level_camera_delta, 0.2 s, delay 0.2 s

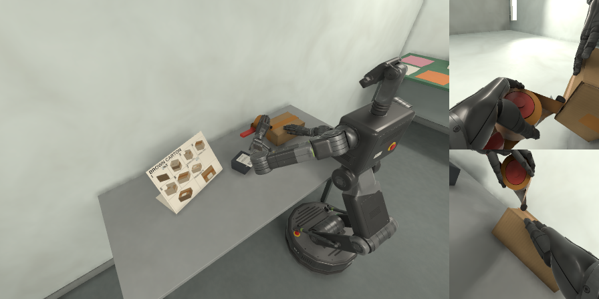R 417 1027 1209, -34 90 27, -68 -44 59, 29, tips 55 104 74, 27 143 97, 4 153 102, -17 144 98, -41 125 83. L 196 896 1213, 4 34 94, -52 81 -27, 96, tips 15 7 124, 23 -105 124, 1 -109 124, -13 -109 120, -28 -105 102. Base. Camera 1876, -5 67 74, 100 8 0

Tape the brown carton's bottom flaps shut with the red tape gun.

R501508499497500497496t500500500i500499501m500495505r501495506l500500500 L502493501496502505489t492460501i494513503m503516501r501511503l510507502 B500500500
